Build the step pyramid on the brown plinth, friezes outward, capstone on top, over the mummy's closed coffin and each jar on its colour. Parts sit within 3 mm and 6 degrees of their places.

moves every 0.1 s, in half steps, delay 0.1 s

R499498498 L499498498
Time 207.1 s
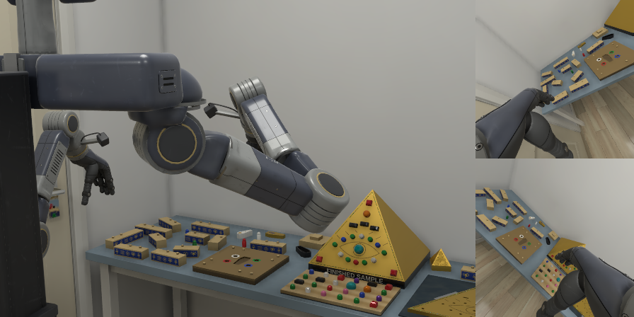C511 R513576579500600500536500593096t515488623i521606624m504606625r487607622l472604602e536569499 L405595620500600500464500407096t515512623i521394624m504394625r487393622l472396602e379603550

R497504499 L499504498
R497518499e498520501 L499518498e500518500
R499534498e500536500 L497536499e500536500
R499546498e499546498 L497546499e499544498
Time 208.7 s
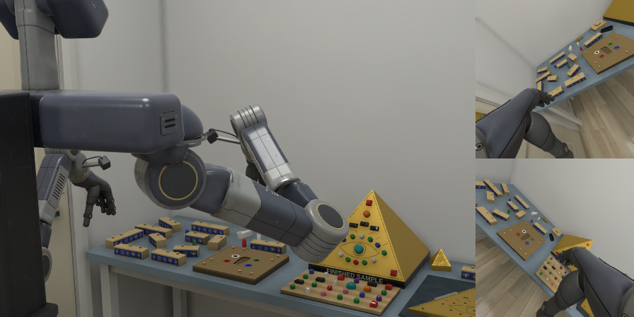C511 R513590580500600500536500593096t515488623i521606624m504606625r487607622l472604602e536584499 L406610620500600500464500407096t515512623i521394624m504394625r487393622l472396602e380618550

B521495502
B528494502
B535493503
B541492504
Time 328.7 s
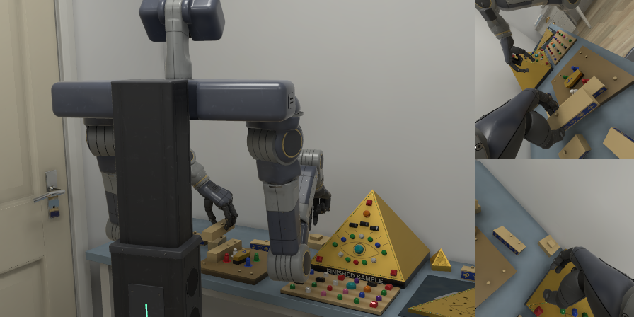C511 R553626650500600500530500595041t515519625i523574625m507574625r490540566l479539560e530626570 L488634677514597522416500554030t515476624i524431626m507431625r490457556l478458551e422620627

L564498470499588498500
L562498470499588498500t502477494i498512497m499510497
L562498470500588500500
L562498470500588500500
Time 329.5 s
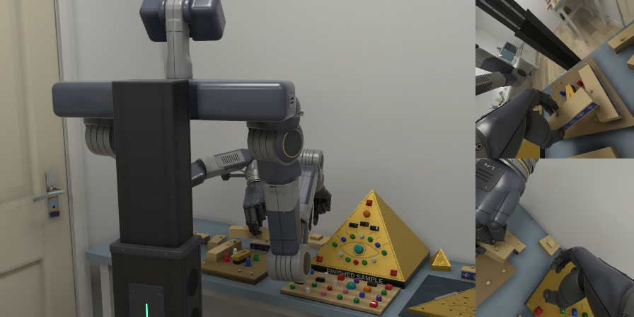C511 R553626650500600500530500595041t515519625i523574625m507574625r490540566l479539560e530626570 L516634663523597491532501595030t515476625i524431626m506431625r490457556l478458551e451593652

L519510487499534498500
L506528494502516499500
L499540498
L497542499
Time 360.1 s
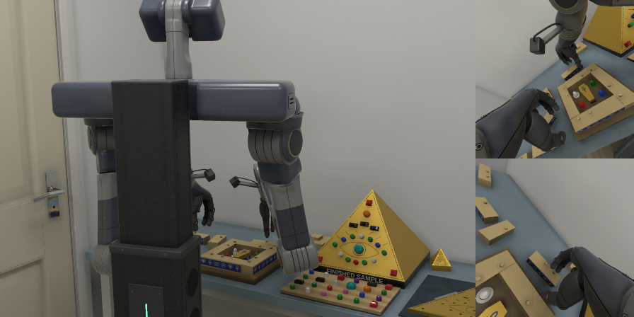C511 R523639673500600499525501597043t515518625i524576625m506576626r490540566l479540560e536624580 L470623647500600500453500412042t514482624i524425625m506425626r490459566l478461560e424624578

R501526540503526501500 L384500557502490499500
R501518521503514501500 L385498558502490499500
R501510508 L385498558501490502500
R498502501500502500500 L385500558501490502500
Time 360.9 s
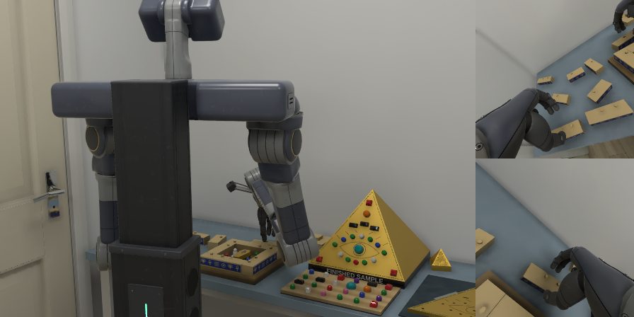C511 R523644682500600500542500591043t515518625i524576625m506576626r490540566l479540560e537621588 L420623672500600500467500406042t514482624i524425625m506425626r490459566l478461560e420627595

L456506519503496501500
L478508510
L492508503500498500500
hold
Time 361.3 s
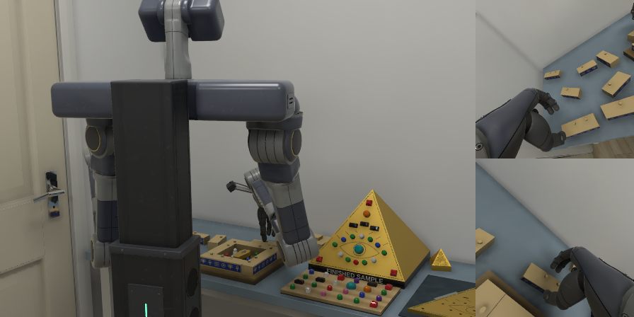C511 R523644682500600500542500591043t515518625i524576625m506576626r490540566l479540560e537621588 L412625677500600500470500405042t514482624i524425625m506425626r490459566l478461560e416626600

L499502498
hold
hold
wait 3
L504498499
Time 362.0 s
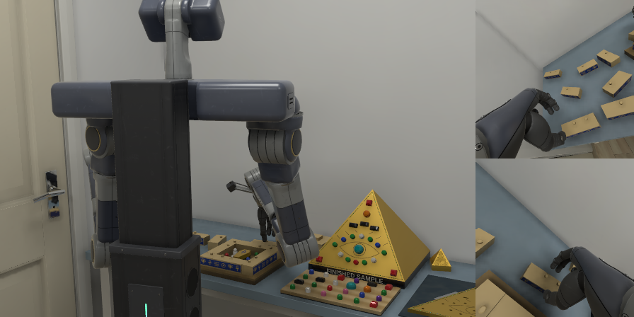C511 R523644682500600500542500591043t515518625i524576625m506576626r490540566l479540560e537621588 L412625677500600500470500405042t514482624i524425625m506425626r490459566l478461560e416626599

hold
L501498497
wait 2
R499510498
R499522498
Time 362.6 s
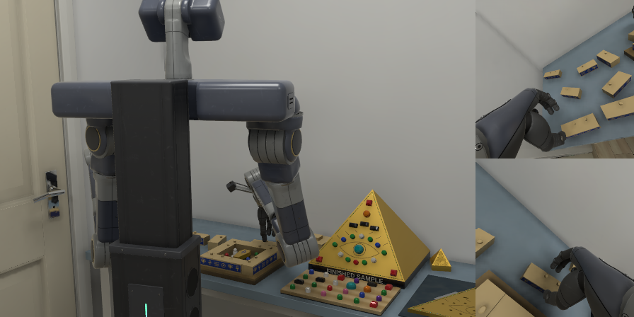C511 R523644682500600500542500591043t515518625i524576625m506576626r490540566l479540560e537621588 L412625677500600500470500405042t514482624i524425625m506425626r490459566l478461560e416626599

R501528497
R501526497
R499520498
R499510498
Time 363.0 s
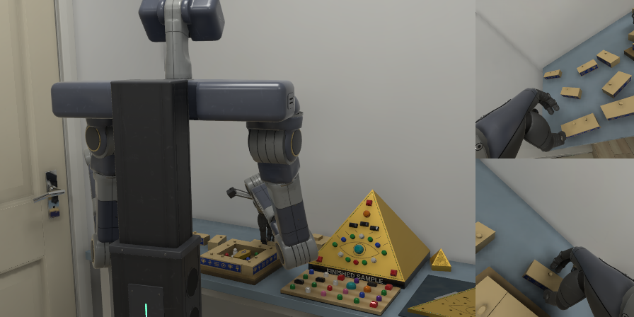C511 R523650682500600500542500591043t515518625i524576625m506576626r490540566l479540560e536622586 L412625677500600500470500405042t514482624i524425625m506425626r490459566l478461560e416626599

R499504498
hold
hold
hold
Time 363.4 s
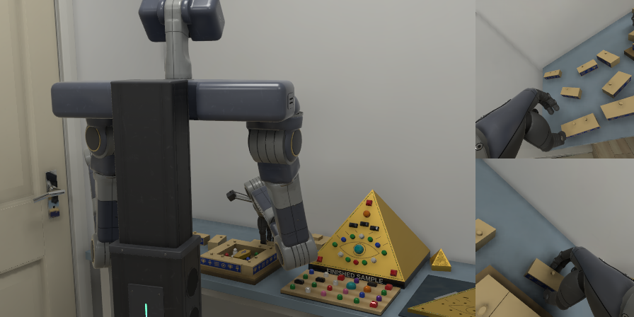C511 R523652682500600500542500591043t515518625i524576625m506576626r490540566l479540560e535623585 L412625677500600500470500405042t514482624i524425625m506425626r490459566l478461560e416626599

hold
Rt500506500i500492500m500494500
Ri500490500
Rt500505500i500495500m500494500
Rt500501500m500499500
Rt501513497i499495499m500495498r500501498l500500499
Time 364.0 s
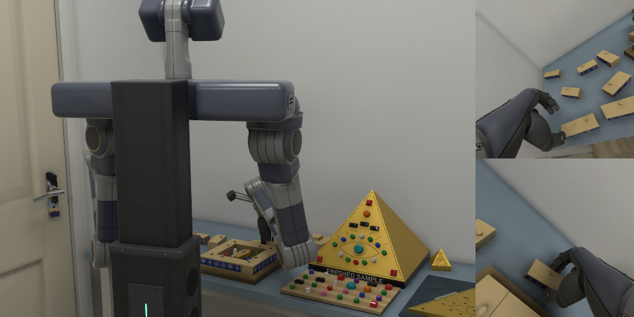C511 R523652682500600500542500591033t515522625i524569626m506570626r490540566l479540560e535623585 L412625677500600500470500405042t514482624i524425625m506425626r490459566l478461560e416626599

Rt502525493i499489497m499489496r500500497l500500497
Rt503532489i498484495m499485494r500500497
Rt503530490r500500497l501500497
R501494497t504531489i498483495m500484494r500500497e508496506
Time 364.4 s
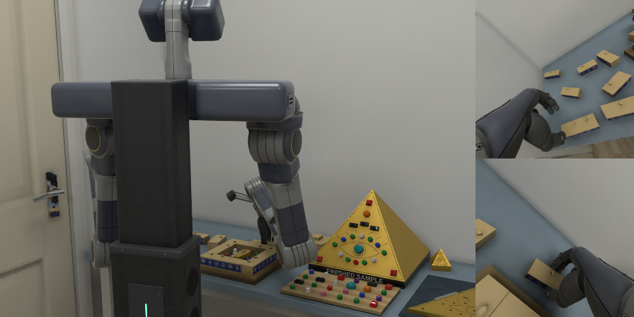C511 R523652682500600500542500591030t515524624i524569625m506569625r490540564l479540557e535623585 L412625677500600500470500405042t514482624i524425625m506425626r490459566l478461560e416626599

R501486497r500500497l500500498
R501466497t504530489r500500497l500500498
R499440498500498500500t503529490i498484495m499485494r500500497l500500498
R498428494500494500500t503527491i498485496m499486495l500501498
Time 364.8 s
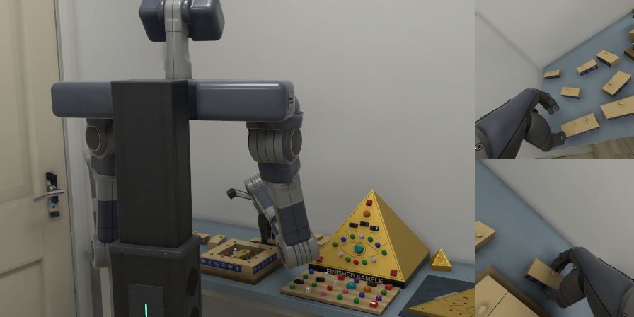C511 R523648682500600500542500591030t515525624i524568625m507569625r491540560l479540554e537622587 L412625677500600500470500405042t514482624i524425625m506425626r490459566l478461560e416626599

R498432488500488500500t503526492r499501498l500501498
R498450475500474500500t503525492i498486496m499487495
R495472461500458500500t503524493m499488496l500501499
R493490449500444500500t503523493i498487497r500501499l500501499
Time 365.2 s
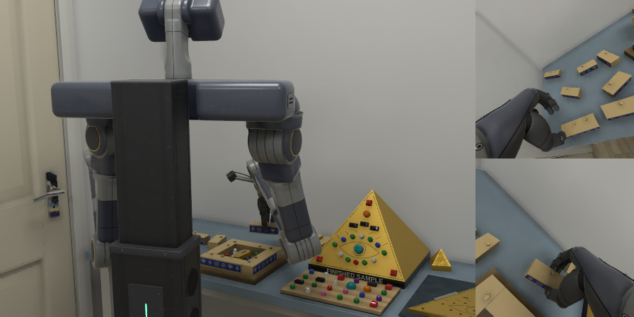C511 R522635679500600500532500595030t515524624i524568625m507569625r490541557l479541552e539621589 L412625677500600500470500405042t514482624i524425625m506425626r490459566l478461560e416626599

R492498439500432500500
R491500436500426500500r500502499
R488498434500422500500t502522494
R490500434499422498500i498487496m499489496
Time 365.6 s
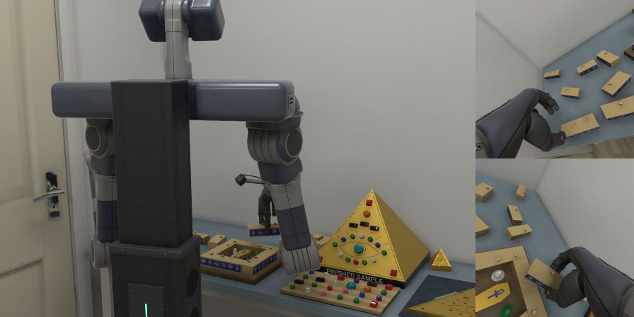C511 R521633667500600500484500599030t515524624i524569626m507569625r490542556l478542551e537624577 L412625677500600500470500405042t514482624i524425626m506425626r490459566l478461560e416626599

R490500434499424498500
R491500437498428501500t502522494i499488497
R492500446498436501500e518496498
R494506458498450501500t502524493m499489496
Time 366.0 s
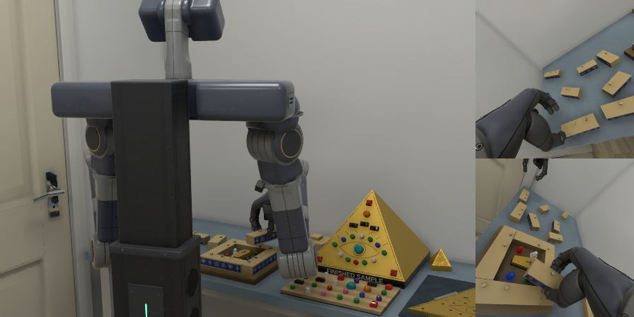C511 R518633653500600501433500574030t515524624i524568625m506569625r490543556l478542551e535625573 L412625677500600500470500405042t514482624i524425625m506425626r490459566l478461560e416626599

R498516471497466499500
R498520482498482501500
R499514490498492501500
R499508496
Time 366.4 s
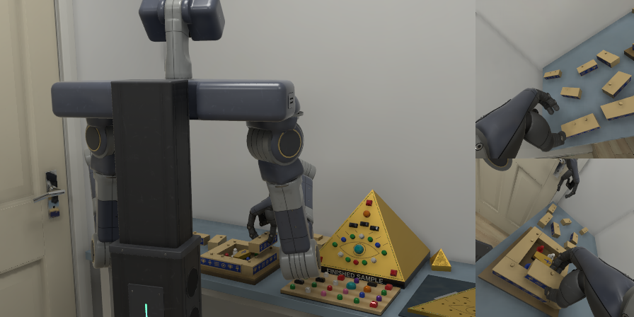C511 R517636646500600500415500553030t515524624i524568626m506569625r490543556l478542551e536625571 L412625677500600500470500405042t514482624i524425625m506425626r490459566l478461560e416626599

hold
Ri498487496m500489496
hold
hold
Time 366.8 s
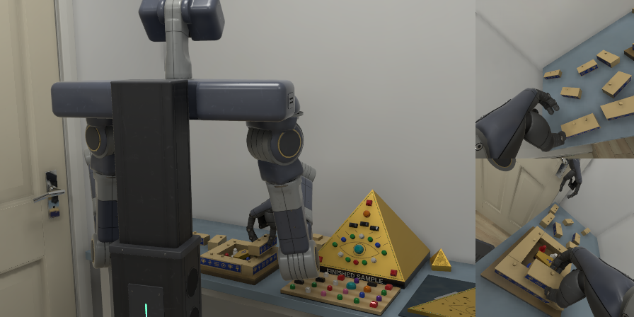C511 R517637646500600499415500552030t515524624i524568626m506569625r490543556l478542551e536625571 L412625677500600500470500405042t514482624i524425625m506425626r490459566l478461560e416626599

hold
Rt503525492
hold
Rm499488496
Rt503525492
Ri498486496
hold
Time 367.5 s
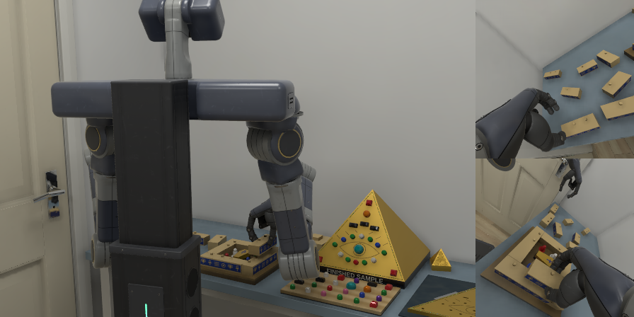C511 R517637646500600499415500552030t515524624i524568625m506569625r490543556l478542551e536625571 L412625677500600500470500405042t514482624i524425625m506425626r490459566l478461560e416626599

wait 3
R497500499
R495500498500502500500
R492502496
R493502498
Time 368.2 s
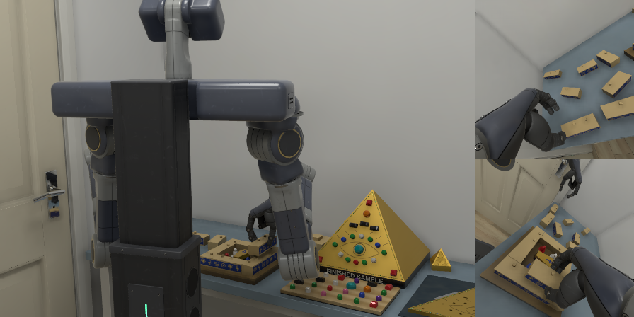C511 R517637646500600499415500553030t515524624i524568625m506569625r490543556l478542551e536625571 L412625677500600500470500405042t514482624i524425625m506425626r490459566l478461560e416626599

R497506499
R501510497
R501510497
R499508498
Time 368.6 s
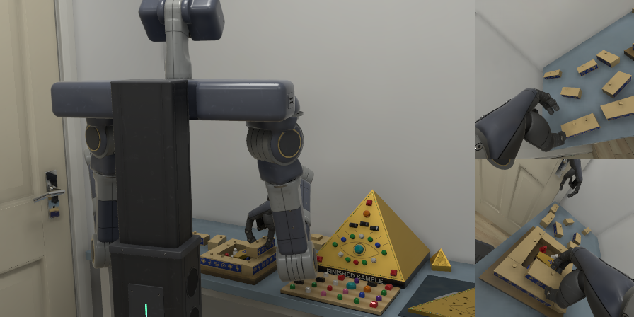C511 R516639646500600499415500553030t515524624i524568625m506569625r490543556l478542551e534625570 L412625677500600500470500405042t514482624i524425625m506425626r490459566l478461560e416626599

hold
hold
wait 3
R501500497t501513497i499493498m500494498
Rt501500500i500499500m500499500
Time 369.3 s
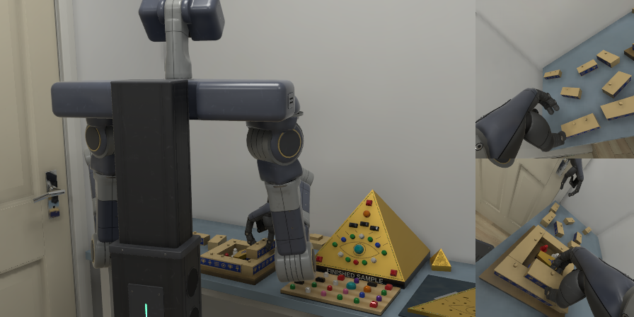C511 R516640646500600499415500553030t515524624i524568625m506569625r490543556l478542551e534625569 L412625677500600500470500405042t514482624i524425625m506425626r490459566l478461560e416626599

Rt500499500i500501500m500501500
Rt500498500i500503500m500503500
Rt500497500i500504500m500504500
Rt500495500i500506500m500506500r500499502l500499501
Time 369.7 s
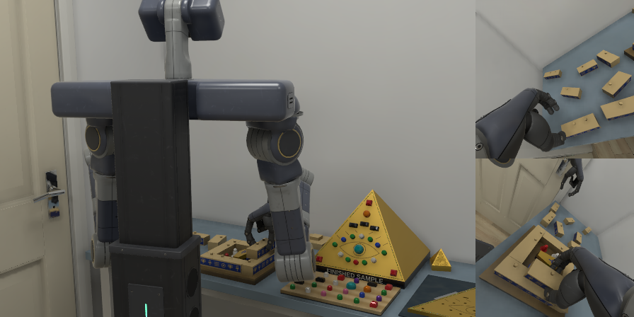C511 R516640646500600499415500553036t515521624i524571625m506571626r490543556l478542551e534625569 L412625677500600500470500405042t514482624i524425625m506425626r490459566l478461560e416626599

Rt500496500r500497503l500500503
Rt500498500r500498506l500499503
Rr500499504l501498506
hold
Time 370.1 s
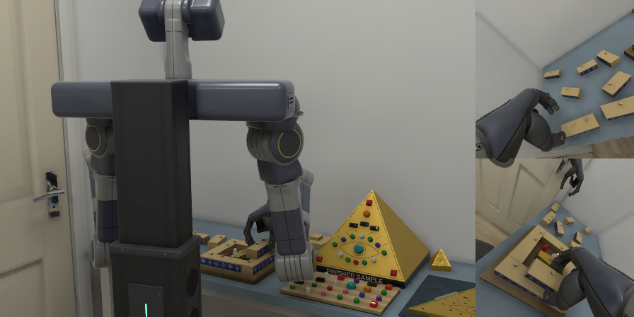C511 R516640646500600499415500553045t515517624i524576626m506577626r490540561l478541554e534625569 L412625677500600500470500405042t514482624i524425625m506425626r490459566l478461560e416626599

R499494498r500500502
R499482498r500500502l500500502
R499468498r500500502
R499454498r500500502
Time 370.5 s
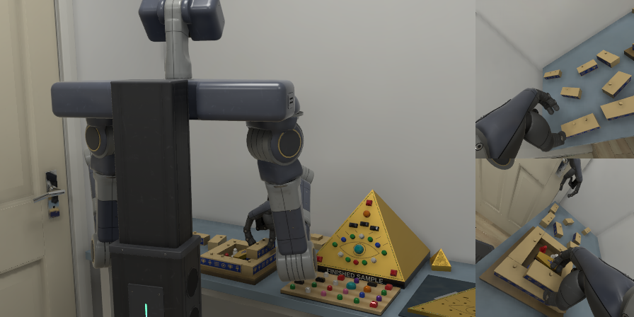C511 R516638646500600499415500553045t515517624i524576626m506577626r490540564l479539559e535625570 L412625677500600500470500405042t514482624i524425625m506425626r490459566l478461560e416626599

R492456501502494499500r500500502
R477474501500484500500
R454490507500470500500
R430496511500454500500
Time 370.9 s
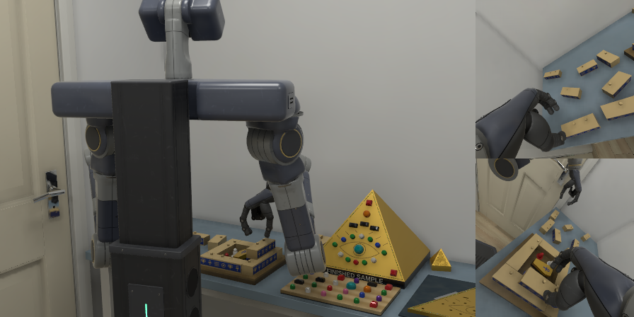C511 R512630647500600500411500545045t515517624i524576626m506577626r490540566l478539559e540623575 L412625677500600500470500405042t514482624i524425625m506425626r490459566l478461560e416626599

R408498517500438500500
R393500520500428500500
R384500521501422502500
R382500519501420502500
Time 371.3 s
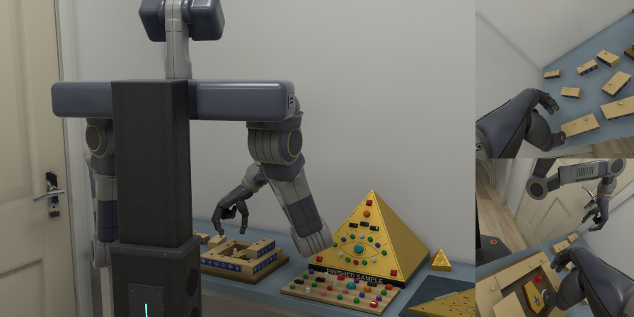C511 R491630651501600499400501498045t515517624i524576626m506577626r490540566l478539559e546617592 L412625677500600500470500405042t514482624i524425625m506425626r490459566l478461560e416626599

R381508522501422502500
R381522522501422502500
R390536519501426502500
R404546516503434501500
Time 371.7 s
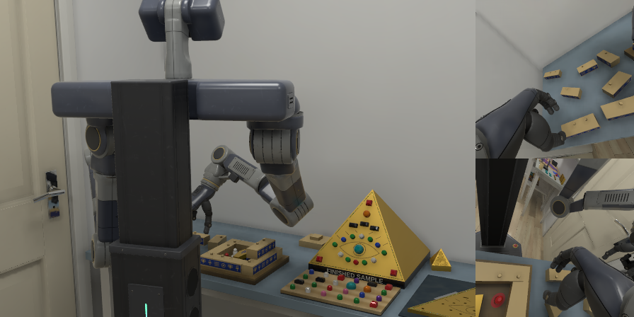C511 R466634656501600499419501442045t515517624i524576626m506577626r490540566l478539559e536603618 L412625677500600500470500405042t514482624i524425625m506425626r490459566l478461560e416626599

R422546512503446503500
R448538507501464502500
R472526503501480502500
R490514501503490501500
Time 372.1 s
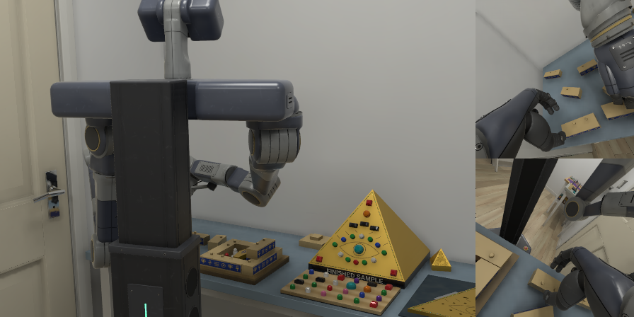C511 R450643659501600499444500417045t515517624i524576626m506577626r490540566l478539559e515592628 L412625677500600500470500405042t514482624i524425625m506425626r490459566l478461560e416626599

R499506498
R501502497
hold
hold
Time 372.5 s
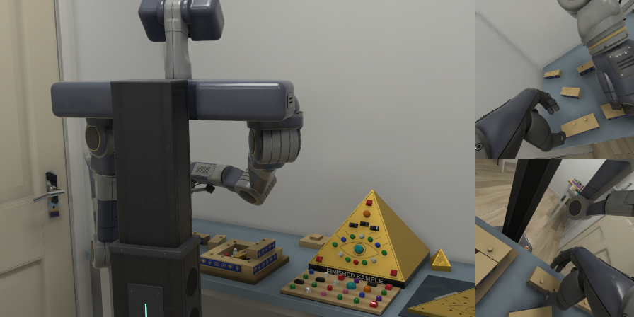C511 R449644659500600501446501416045t515517624i524576626m506577626r490540566l478539559e512591629 L412625677500600500470500405042t514482624i524425625m506425626r490459566l478461560e416626599

R501510497
R503522497
R503528497
R501526497
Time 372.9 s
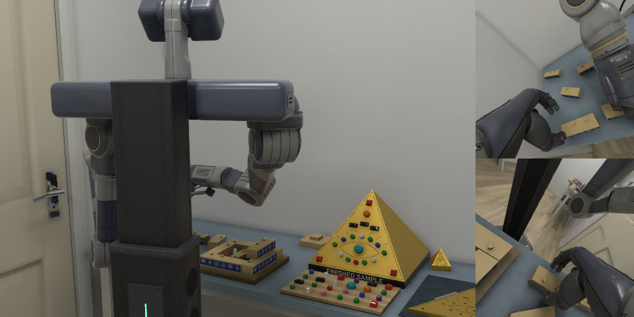C511 R450648659500600501446501416045t515517624i524576626m506577626r490540566l478539559e512592628 L412625677501600500470500405042t514482624i524425625m506425626r490459566l478461560e416626599

R501520497
R501512497
hold
hold
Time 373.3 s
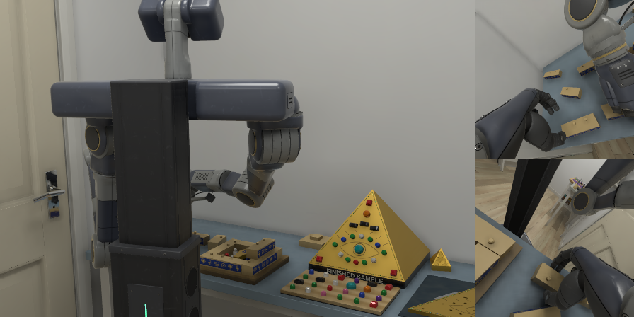C511 R449652659500600501446501416045t515517624i524576626m506577626r490540566l478539559e511592627 L412625677500600500470500405042t514482624i524425625m506425626r490459566l478461560e416626599

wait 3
Rt500509500i500491500m500491500
Rt500504500i500498500m500498500
Rt501514498i499493499m500493498r500501498l501500498
Rt500504500i500494500m500494500r500500501l501500500
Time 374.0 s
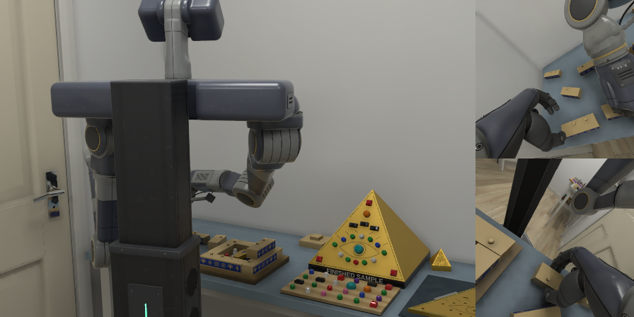C511 R449652659500600501446501416035t515522624i524571626m506572626r490540566l478539559e511592627 L412625677500600500470500405042t514482624i524425625m506425626r490459566l478461560e416626599

Rt500499500i500499500m500499500r500500501
Rt501511497i499495498m500495498r500500499l500500499
Rt502525493i499490497m500491496r500500497l500500497
Rt503531489i499486496m500487495r500500497
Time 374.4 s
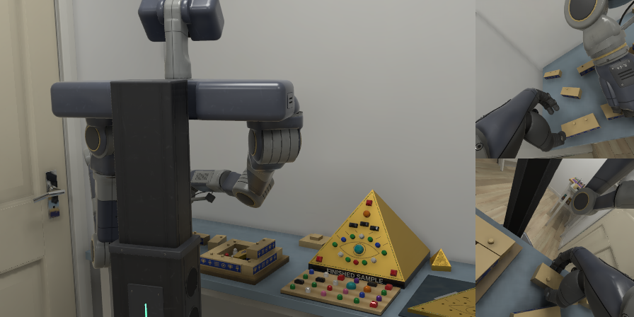C511 R449652659500600501446501416032t515523624i524570625m506570625r490540566l479539559e511592627 L412625677500600500470500405042t514482624i524425625m506425626r490459566l478461560e416626599

R501494497t503529490r500500497l501500498
R501488497t503530490i498484496m499485495r500500497l501501498
R501468497t503529490r500500497l500500498
R501442497500502500500r500500497l500500498e517486511
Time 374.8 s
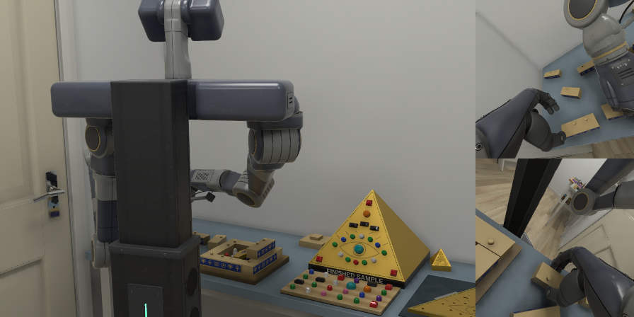C511 R449651659500600501446501416030t515526624i524570625m507570625r490540561l479540555e511592628 L412625677501600500470500405042t514482624i524425625m506425626r490459566l478461560e416626599

R506424498498508501500
R513414500498518501500i498485496r500501497l500501498
R521426499500532500500
R530450500500548500500
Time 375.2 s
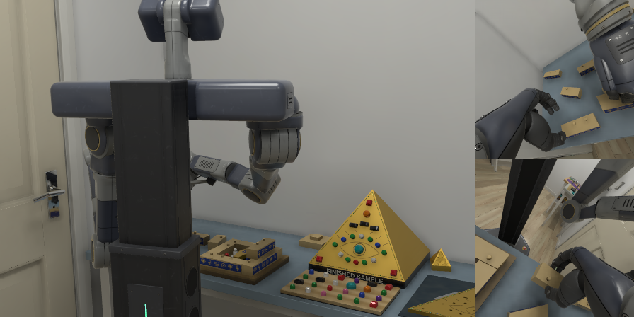C511 R451636659500600500440500420030t515525624i524570625m506570625r490540558l479540553e516590629 L412625677501600500470500405042t514482624i524425625m506425626r490459566l478461560e416626599

R537472502500562500500r499501499l500501499
R542488505500570500500
R542498505500572500500e562548451
R542500505500574500500r500502499
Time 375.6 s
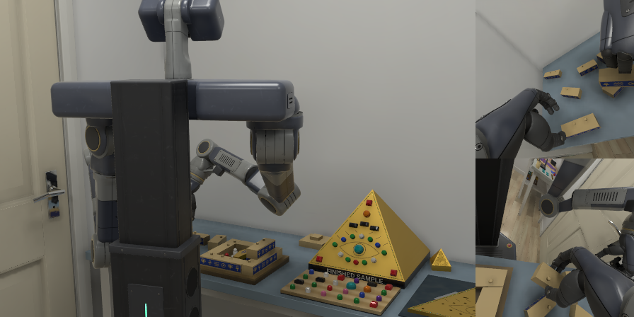C511 R458628660500600500412500453030t515525624i524570625m506570625r490541557l478541552e530599623 L412625677501600500470500405042t514482624i524425625m506425626r490459566l478461560e416626599

R544498504500574500500
R544498504500574500500
R544500504500574500500
R542500505500574500500
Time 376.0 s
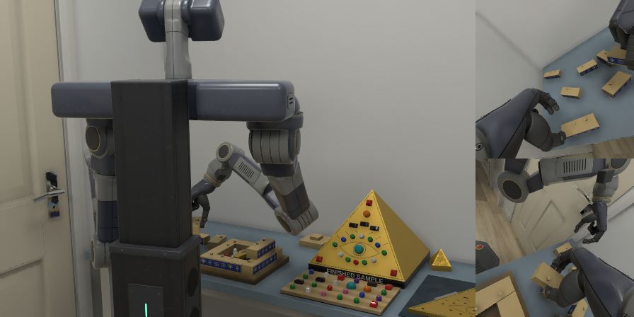C511 R468628662500600500400500508030t515525624i524570625m506570625r490543556l478542551e539609610 L412625677501600500470500405042t514482624i524425625m506425626r490459566l478461560e416626599

R542498505499576498500
R544498504499576498500
R544500504500574500500
R542500505500574500500
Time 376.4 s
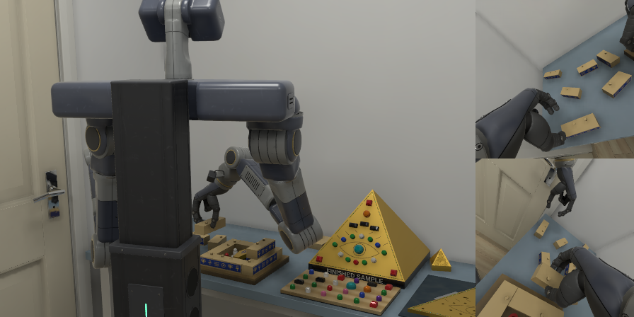C511 R477628663500600500421501561030t515525624i524570625m506570625r490543556l478542551e540617598 L412625677500600500470500405042t514482624i524425625m506425626r490459566l478461560e416626599

R542500505499574498500
R544500506499574498500
R544498506499574498500
R542498505499574498500
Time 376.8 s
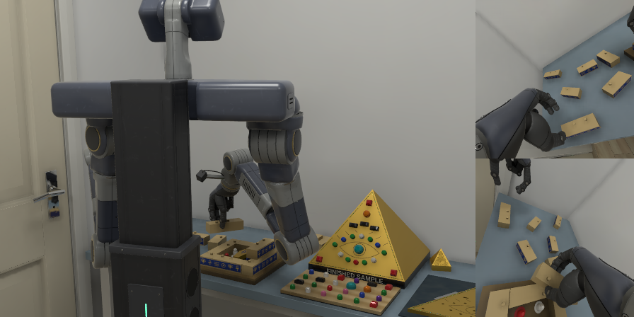C511 R487629665500600499466501594030t515525624i524570625m506570625r490543556l478542551e536621591 L412625677500600500470500405042t514482624i524425625m506425626r490459566l478461560e416626599

R542500505500574500500e491498511
R542500505500574500500e494494519
R538498506499566498500
R531498504499554498500
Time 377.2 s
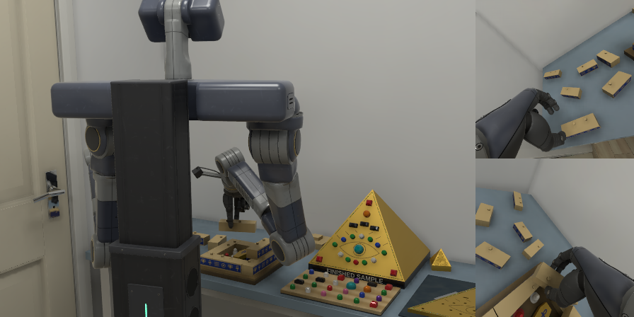C511 R496629666499600499522501598030t515525624i524570625m506570625r490543556l478542551e534621592 L412625677500600500470500405042t514482624i524425625m506425626r490459566l478461560e416626599

R524500502500540500500
R513504500500524500500
R508514497499512498500
R503526497
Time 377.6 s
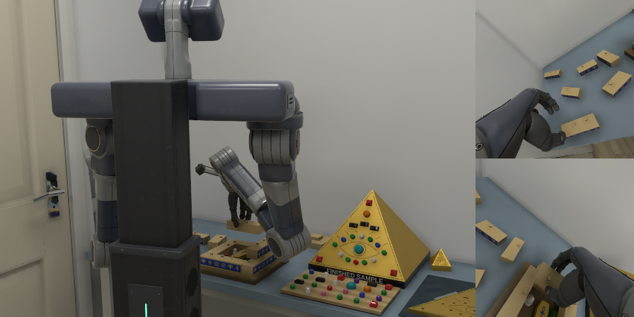C511 R501629667499600499551501586030t515525624i524570625m506570625r490543556l478542551e532620595 L412625677500600500470500405042t514482624i524425625m506425626r490459566l478461560e416626599

R501532497
R499532498500500500500
R499524498
R501512497
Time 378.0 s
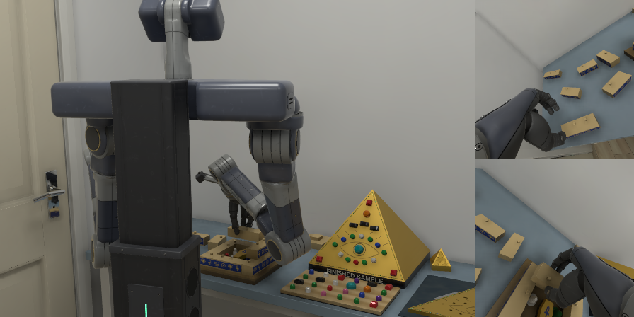C511 R501635667500600499553501585030t515525624i524570625m506570625r490543556l478542551e531621592 L412625677500600500470500405042t514482624i524425625m506425626r490459566l478461560e416626599

R501504497
hold
hold
hold
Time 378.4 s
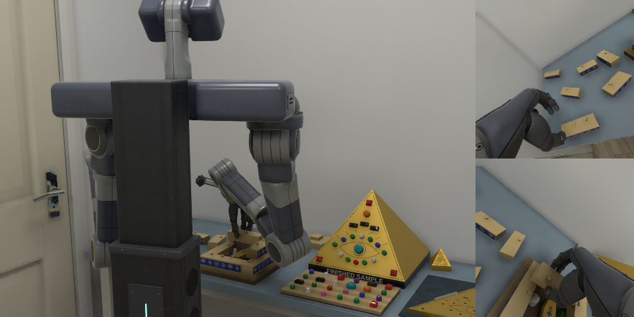C511 R501637667500600499553501585030t515525624i524570625m506570625r490543556l478542551e531622590 L412625677500600500470500405042t514482624i524425625m506425626r490459566l478461560e416626599

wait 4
R501500496
R502502493
R501502491
R502502493500498500500
R501506496
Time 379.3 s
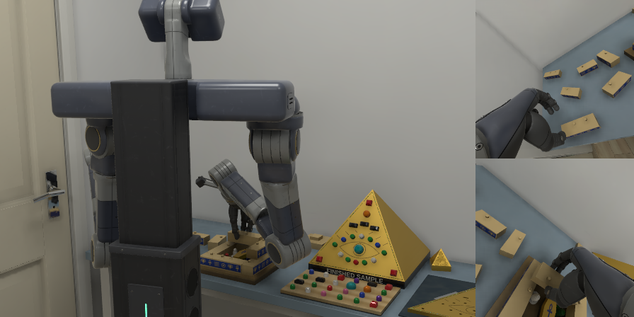C511 R501638666500600499553501585030t515525624i524570625m506570625r490543556l478542551e531622589 L412625677500600500470500405042t514482624i524425625m506425626r490459566l478461560e416626599

R501510497t502529490
R501510497
R501508497
hold
